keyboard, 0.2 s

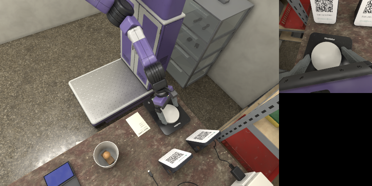R 223 785 365, 43 86 -29, -56 0 -83, 110. Camera 823, 7 85 52, 100 -8 0

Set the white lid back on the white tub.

> x4
